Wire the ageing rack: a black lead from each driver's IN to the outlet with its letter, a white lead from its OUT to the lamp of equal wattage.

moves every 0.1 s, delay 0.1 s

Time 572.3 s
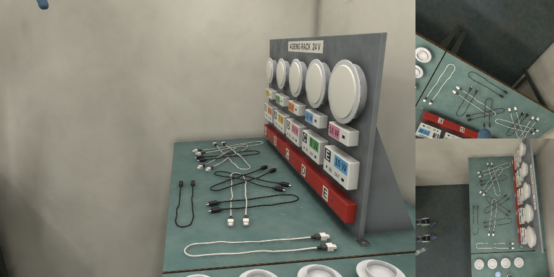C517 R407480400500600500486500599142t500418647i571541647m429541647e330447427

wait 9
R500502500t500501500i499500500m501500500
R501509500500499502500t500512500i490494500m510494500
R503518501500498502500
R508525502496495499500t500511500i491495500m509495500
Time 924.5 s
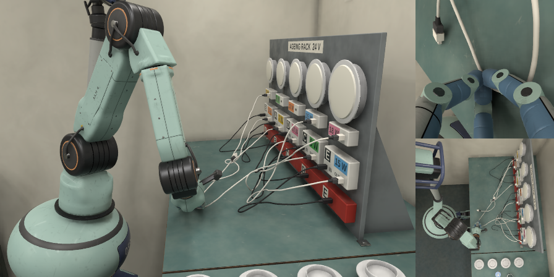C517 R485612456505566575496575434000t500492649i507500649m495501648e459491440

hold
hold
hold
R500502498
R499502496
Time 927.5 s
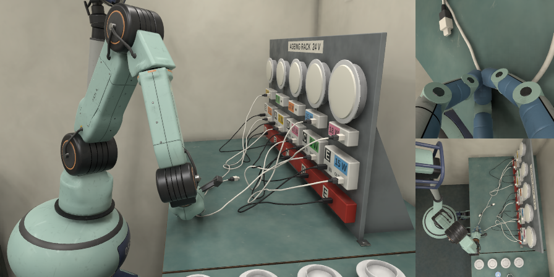C517 R485612447505566575496575434000t500492650i507499649m495500648e460493435

R515502502
R521502504
R524502505
R526502507
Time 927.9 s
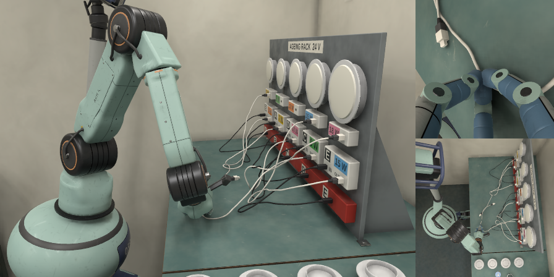C517 R491612448505567575496575434000t500492650i507500649m495501648e462494436

R526502509
R525502511
R523502512
R521502512
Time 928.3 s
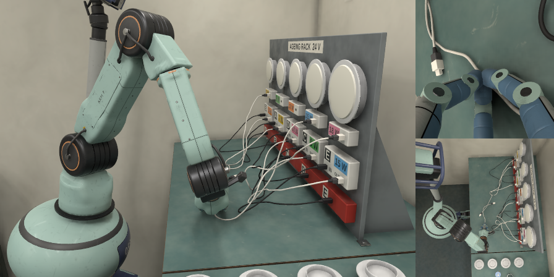C517 R503612453504567574496575433000t500492650i507500649m495501648e466496439

R517502510m517492489
R511501506499501500500t500511493i488497492m510496493
R504501503498501500500t500498496i501505496m497504497
R501499501t500488497i510510498m488509499
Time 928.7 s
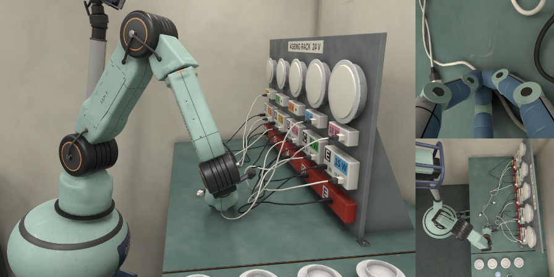C517 R507612456505568574495574433000t500491648i507501648m495502647e467496441

R500496499i512511499m486510500
R499492493t500490500i512510500m486509501
R499490488i509507500m489507500
R499490486i503502500m497502500
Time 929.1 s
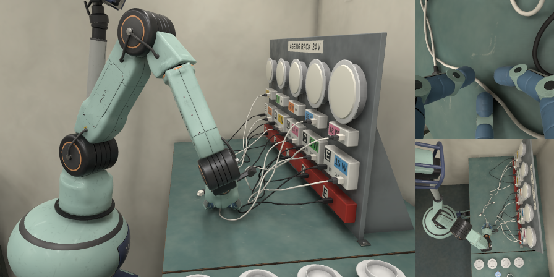C517 R507609453505568573495573432028t500480647i519512646m480512646e465495441

R499490485i499499500m501499500
R499490485m503498501
R498491486500500501500
R499495492
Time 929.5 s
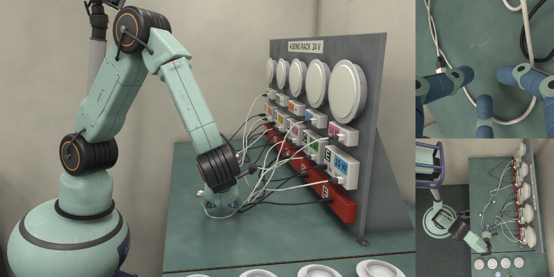C517 R507605447505568573495573432027t500479647i519511646m481511647e463494439

R500499497
hold
hold
hold
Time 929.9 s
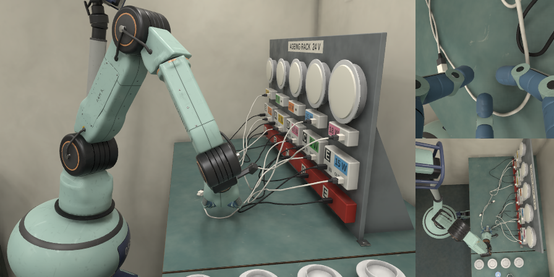C517 R507604446505568573495573432026t500479647i518511646m481511647e463494439

hold
hold
hold
hold
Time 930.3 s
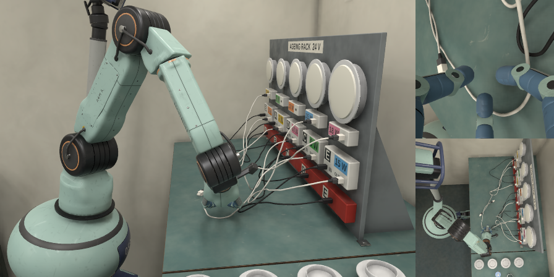C517 R507604446505568573495573432026t500479647i518511646m481511647e463494439

R491497499500502500500
R483492499500505501500
R483484507498507500500
R491477519496509499500
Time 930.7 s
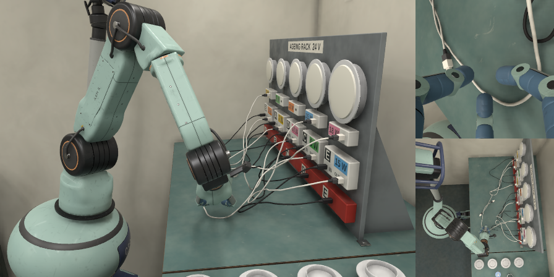C517 R502602446508568573491573432026t500479647i518511646m481511647e460492440

R505475534495513499500
R518476544495517499500
R523481547497519499500
R524487546501519500500
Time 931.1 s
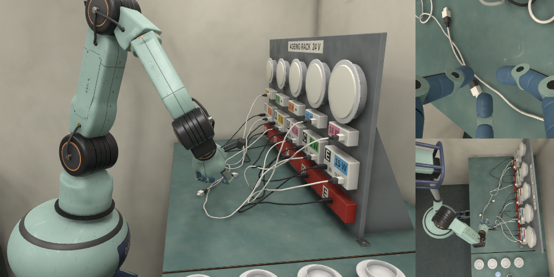C517 R507591464527573562475568431026t500479647i518511646m481511647e440481458

R523492539503515501500
R521496530503511502500
R518498521503505501500
R514500514
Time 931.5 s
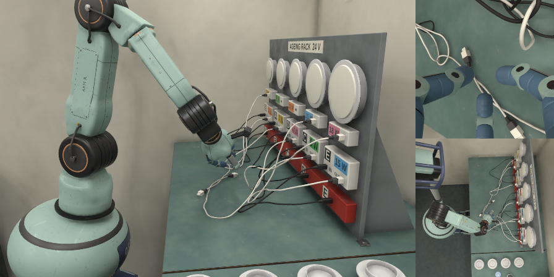C517 R515588477535572560462569438026t500479647i518511646m481511647e436480461

R508501507501499499500
hold
hold
hold
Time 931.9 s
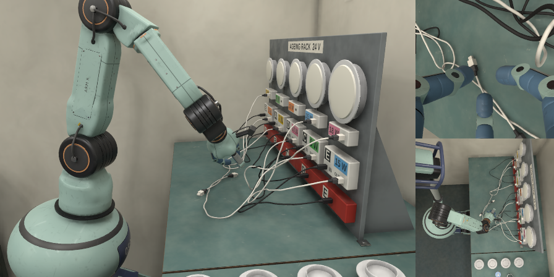C517 R518588480535571561463570439026t500479647i518511646m481511647e438480461

B496501500
B484504500
B469508501
R496498501500500500500 B456511501
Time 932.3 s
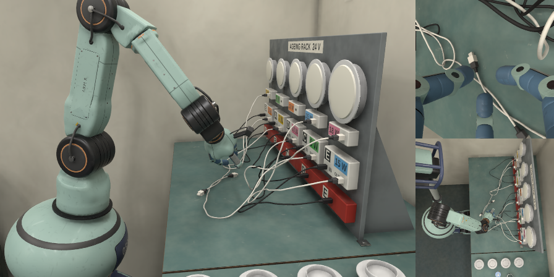C517 R512589481534571561463570439026t500479647i518511646m481511647e431480462

B453512501
R500500500 B457511501
B469508501
B486503500
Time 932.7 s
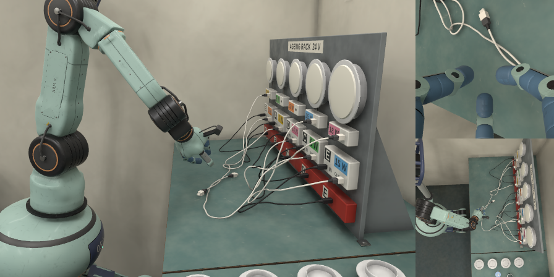C517 R493588485535571561463570439026t500479647i518511646m481511647e416480465

hold
hold
hold
hold
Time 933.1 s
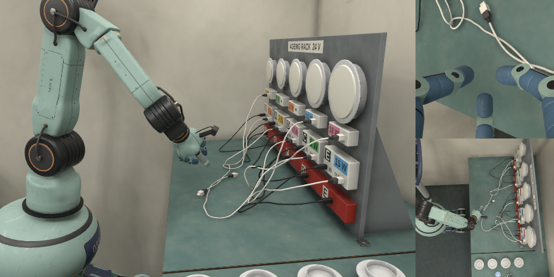C517 R492588485534571561463570439026t500479647i518511646m481511647e412480465

hold
hold
R506504506501500500500
R513508512501502499500
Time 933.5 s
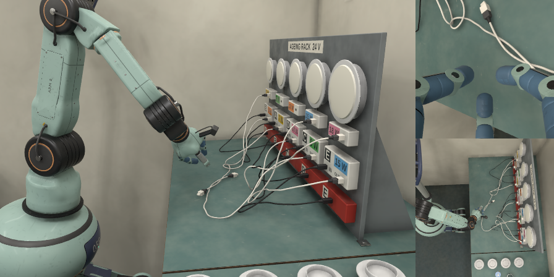C517 R493589486534571561463570439026t500479647i518511646m481511647e414481465

R517509515501507498500
R516508517502512497500
R516507517501516496500
R517507517499518496500
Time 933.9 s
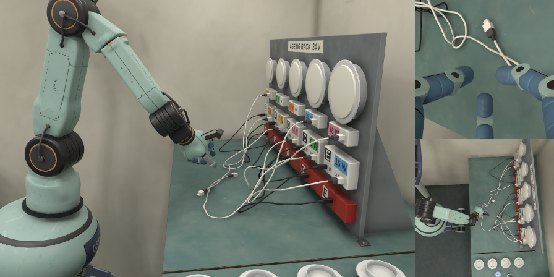C517 R500593493547568556456573447026t500479647i518511646m481511647e417482465

R516508516498518499500
R515508515498517501500
R514511514498515503500
R513515513498512505500
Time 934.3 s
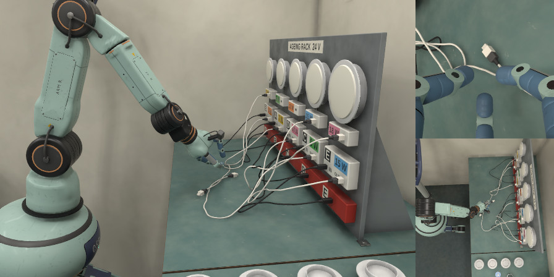C517 R507596499558570542445571456026t500479647i518511646m481511647e418482467

R511516509499506505500
R507514505500502503500
R504508502500500501500
hold
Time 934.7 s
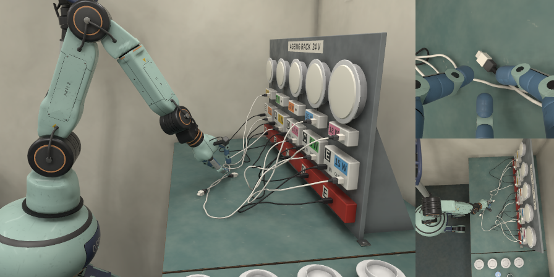C517 R510603503556574536438567460026t500479647i518511646m481511647e425485469

hold
hold
R504503502500501500500
R508506505
R510508506500502500500
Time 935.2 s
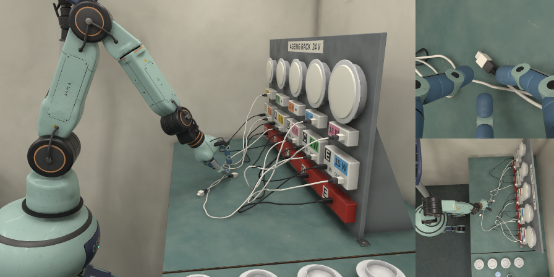C517 R512604504557574536437567460026t500479647i518511646m481511647e428486470

R511508506
R510509506
R509508505
R506507503
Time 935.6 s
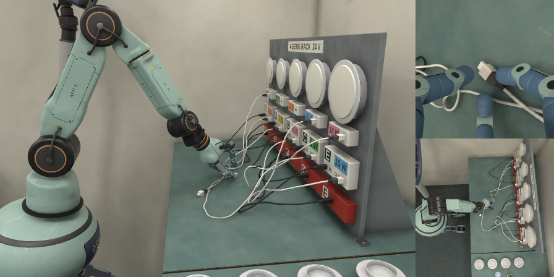C517 R516607506557574535437567461026t500479647i518511646m481511647e432488472

R503505501
R501505501
R501504500
R500502500
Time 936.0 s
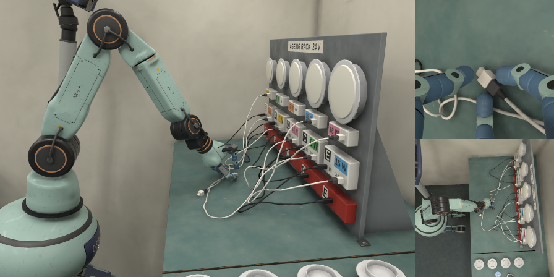C517 R517610507557574535437567461026t500479647i518511646m482510647e435490473

hold
Rm500501500
Ri500500501
Rt500503500i498499501m503500500
Rt500504498i495498498m506498497
R501501500t500510496i489494494m513494494
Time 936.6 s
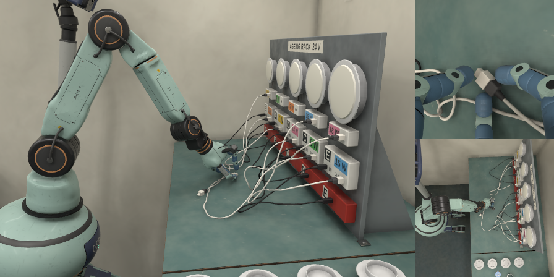C517 R517610507557574535437567461024t500480647i517509647m483509647e435490473

R501502500t500514493i483491490m518490490
R500502500t500511495i486492492
R500502500t500508496i485494492m515493491
R500503500t500505498i483494492m517494491
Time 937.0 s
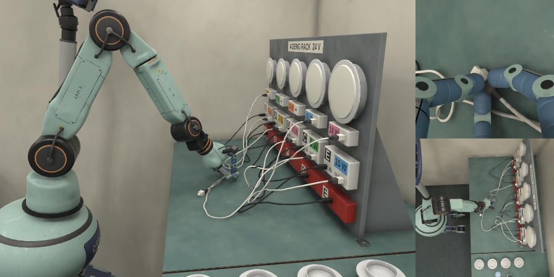C517 R517611507557574535437567461006t500492641i513504643m488503643e436491473

R500503500i483495491
hold
R500502500m517494490
hold
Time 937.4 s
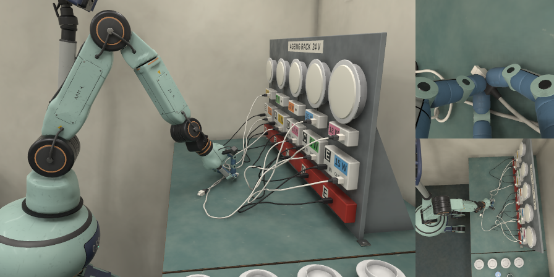C517 R517612507557574535437567461006t500493641i513503643m488503644e436491473

hold
hold
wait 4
R500498500
R500494500
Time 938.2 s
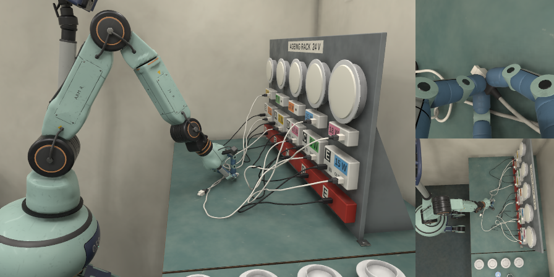C517 R517611507557574535437567461005t500493641i513503643m488503644e436491473

R500490500i483496491m518495490
R499487500m518495489
R498484499
R497483498
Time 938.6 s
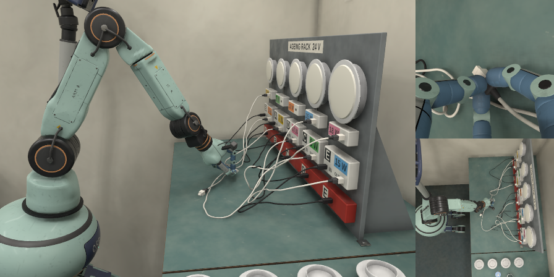C517 R517607507557574535437567461005t500494641i513503643m488503644e433489472

R496484498
R497486499
R499492499i482497491
Rt500502499
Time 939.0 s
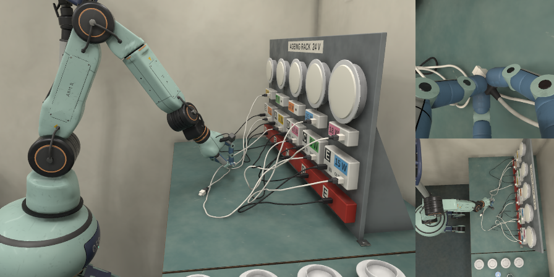C517 R516600506557574535437567461005t500494641i513503644m488503644e427486471

R500500500
Ri482497490
R499499500
R496494499500498499500m519496489
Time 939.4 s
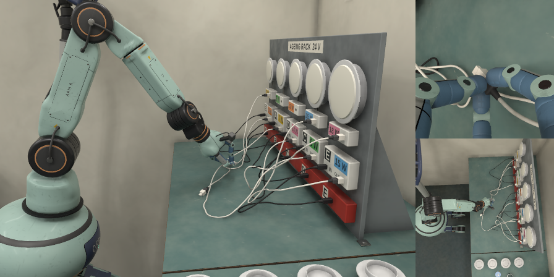C517 R515600506557574535437567461005t500494641i513503644m488503644e426485470

R491489499499496497500
R487489500498491495500
R483492502498485494500
R481497504498480495500
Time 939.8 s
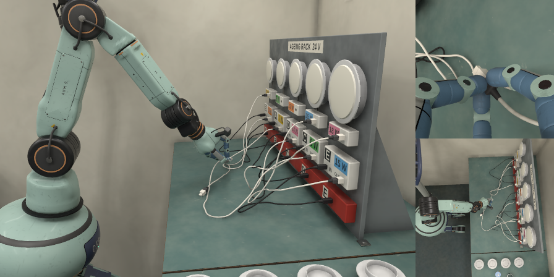C517 R511596506557571540445570454005t500494641i513503644m488503644e422484469

R479501506497477496500
R477504507497475498500
R477507507498473500500
R479510507499473502500
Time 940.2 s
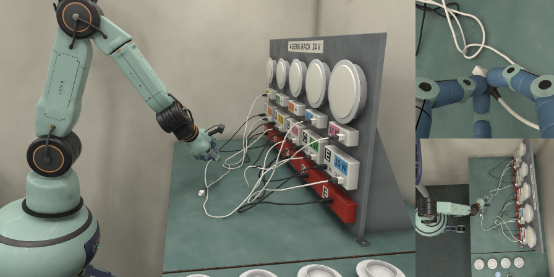C517 R501596509544570556469570436005t500494641i513503644m488503644e420483468

R480512508499472503500i481498490
R482514507499474504500
R485515506498477504500
R489516504499481504500
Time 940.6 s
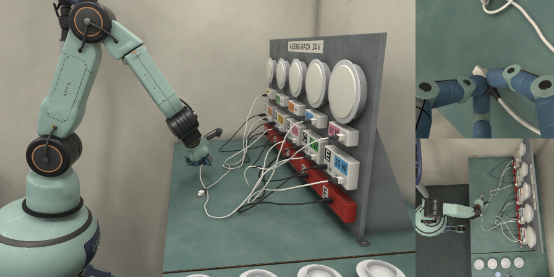C517 R491603512513573567497567426005t500494641i512504644m488503644e430487468

R491516504499485505500
R494516503499492505500m520497489
R497515502500497504500
R499508501
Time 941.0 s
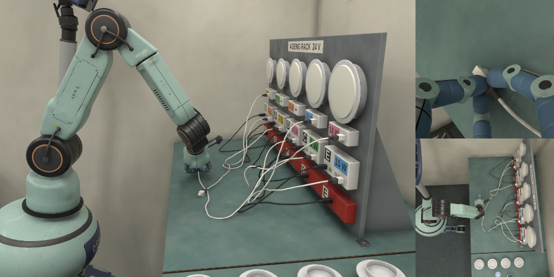C517 R487609513499575567503567426005t500494641i513504644m488503644e436491468

R500503500500500501500
hold
R500500500
hold
R500502500t500501500
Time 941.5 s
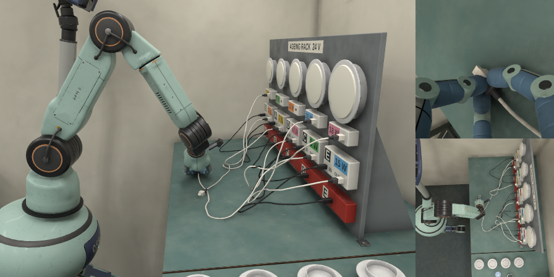C517 R487611513498574567502567426005t500494641i513504644m488503644e439492468

R500503500
R500504500
R500504500m520496488
R500500500
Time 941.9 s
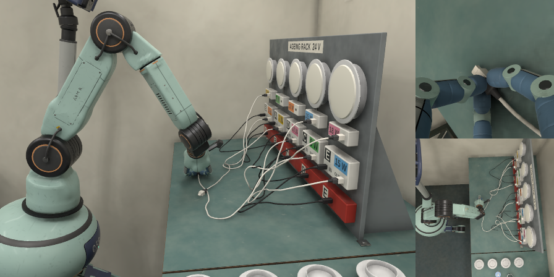C517 R487611513498574567502567426005t500494641i513504644m488503644e440493468

hold
hold
R500500500m521496488
hold
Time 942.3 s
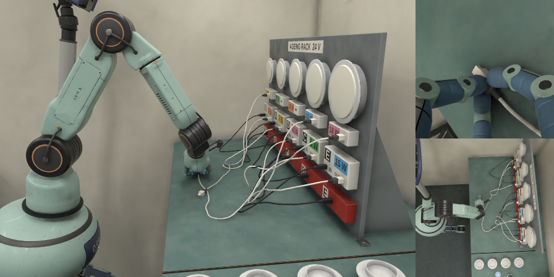C517 R487611513498574567502567426005t500494641i513504644m488503644e439492468

hold
Ri487496493m514496492
Rt500501500i496499498m505499498
Rt500499500i501501500m499501500
Rt500496500i503502500m497502500
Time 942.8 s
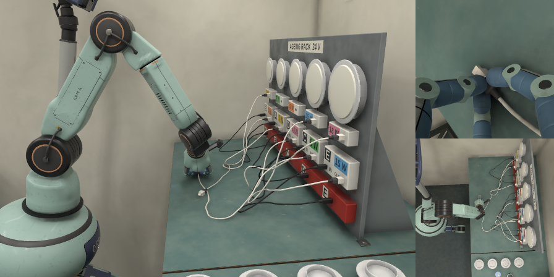C517 R487611513498574567502567426006t500494641i513503644m488503644e439492468

Rt500493501i504503500m495503500
Rt500488503i506506501m494506501
Rt500489504i505506502m495506502
Rt500491504i503505502
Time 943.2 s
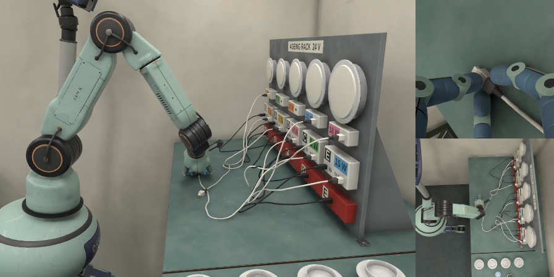C517 R487611513498574567502567426019t500485643i518507644m483507645e439492468

Ri502504502m497505502
Rt500497501i502505502m496505502
Rt500498501i503506503m495506503
Rm495507503
Ri504507503m495507503
R500501499t500501500i501504502m498504502
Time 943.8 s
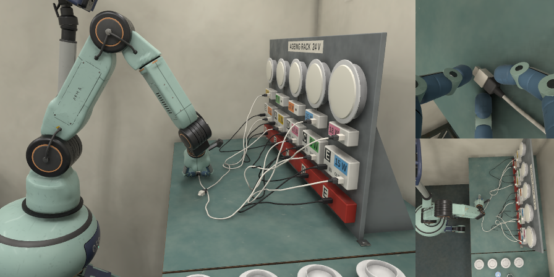C517 R487611513498574567502567426026t500477647i518509645m482509645e439492468

R500496494t500505498i496500499m504499499
R500491488t500509496i490496496m510496496
R500488486t500511495i487492493m514492493
R500487486t500498502i503501502m497502502
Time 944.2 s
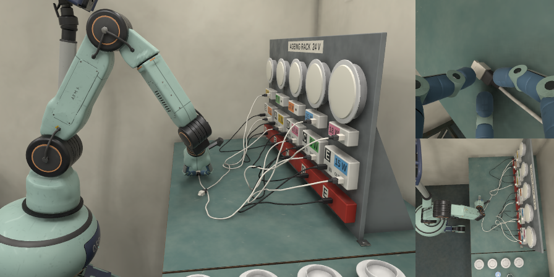C517 R487608510498574567502567426016t500483644i513508644m487508644e437491467

R500488486t500494503i507504504
R500489488
R500494493
hold
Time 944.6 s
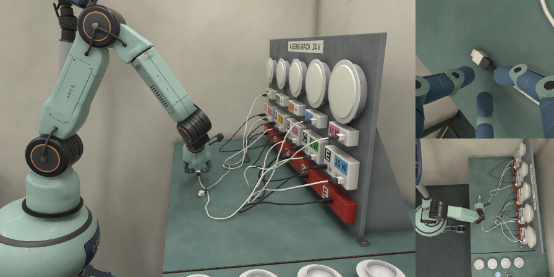C517 R488603504498574567502567426025t500479646i517510647m482510647e433489465

hold
R501497498499504499500
R501494495499508499500
R499495495498513500500
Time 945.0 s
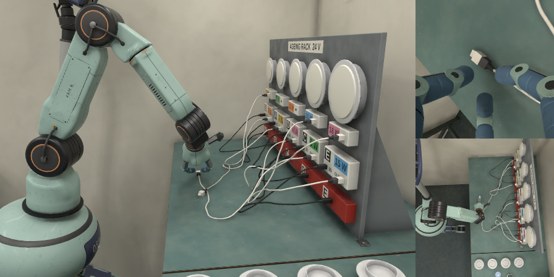C517 R488602504501575566500566425026t500479646i518510647m482510647e432488465

R500497496497517500500
R500497496497521500500
R501496496497525501500
R501497496497527502500
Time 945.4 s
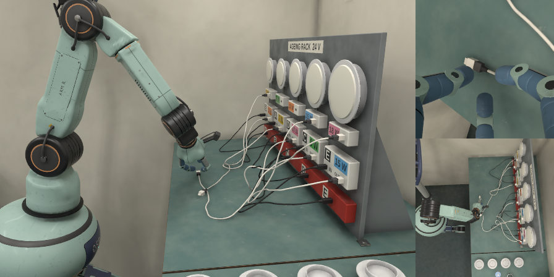C517 R489600501522578559474563427026t500479646i518510647m482511647e421483466

R501497496498528502500
R501497496498527502500
R502498496498528502500
R502498497499528503500
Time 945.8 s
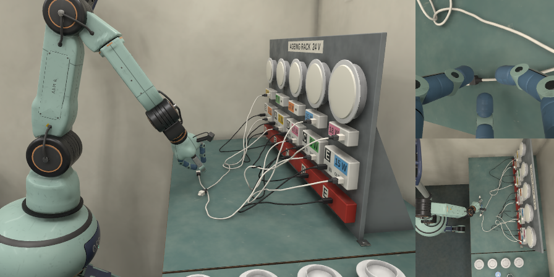C517 R490599499541581543444559442026t500479646i518510647m482511647e411480467

R502498497500527504500
R503499497500527504500
R503498497500528503500
R503498497501528502500
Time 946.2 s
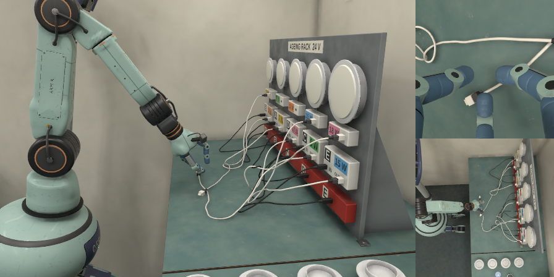C517 R492599497551583523422555471026t500479646i518510647m482511647e406479466

R503499497502528501500
R504499498502528500500
R504499498502528499500
R504500497501528499500
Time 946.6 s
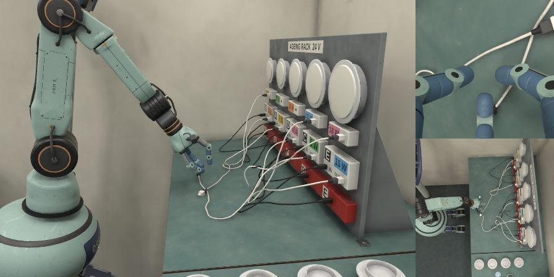C517 R493598495555583502417555509026t500479646i518510647m482511647e408479467

R504500497501528499500
R504500498501528499500
R504500498500528499500
R503500498499528500500
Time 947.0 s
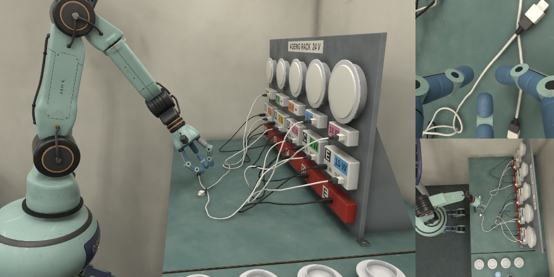C517 R495598494553582480429556543026t500479646i518510647m482511647e415481471

R503500498499528500500
R504501498499528500500
R504501498499528500500
R504501498499528500500
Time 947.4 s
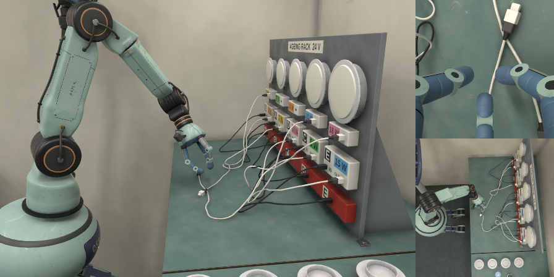C517 R496598492541582460450557566026t500479646i518510647m482511647e421484476

R504501498498527500500
R504501498498528500500
R504501498498528500500
R504502497498527501500
